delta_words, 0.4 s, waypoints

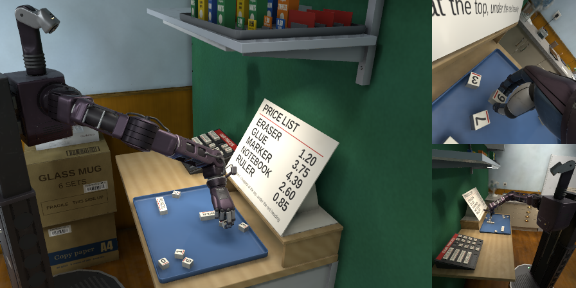R 40 715 1008, -1 100 0, 39 0 -92, 17, tips 13 23 104, 20 54 106, 5 53 105, -8 34 51, -17 33 46. Base. Camera 758, 0 40 92, 100 -1 0

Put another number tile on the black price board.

R left 26 up 52 away 75 tipnear 1 ccw 34 tipleft 4 close 15t501512497i499493498m500495499r500500497l500500498 B500500500
